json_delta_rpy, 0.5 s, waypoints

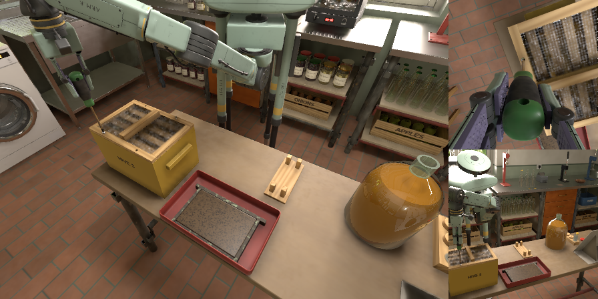R 557 -468 370, 0 0 -100, -71 70 0, 31. Base. Camera 1078 -5 686, -70 -9 -71, -12 99 -1

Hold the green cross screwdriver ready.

{"arm": {"position": {"x": 0.7, "y": 1.4, "z": -5.2}, "rotation": {"roll": 0.0, "pitch": -0.1, "yaw": -48.2}, "grip": 0.12}, "base": {"forward": 0.0, "left": 0.1, "turn_left": 0.0}}
